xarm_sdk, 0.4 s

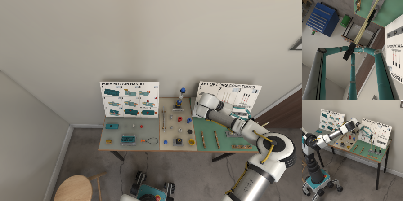R 655 -426 242, 3 -94 -35, 100 3 -1, 18, tips 0 -22 199, 9 7 198, -10 8 198. Base. Camera 146 15 1011, 51 17 -85, 32 -95 0
arm.set_servo_cartesian([654.9, -426.2, 242.0, -179.1, 69.6, 92.6])
arm.set_gripper_position(89)
arm.move_thumb(0.0, -22.2, 198.8)
arm.move_index(9.4, 6.9, 197.7)
arm.move_middle(-10.3, 7.7, 198.2)
base.move(0.0, 0.0, 0.0)

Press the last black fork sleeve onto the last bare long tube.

arm.set_servo_cartesian([654.8, -426.2, 156.8, -179.0, 69.5, 92.8])
arm.set_gripper_position(14)
arm.move_thumb(0.0, -8.4, 195.0)
arm.move_index(10.0, -1.8, 196.5)
arm.move_middle(-10.0, -2.6, 196.2)
base.move(0.1, 0.0, 0.0)
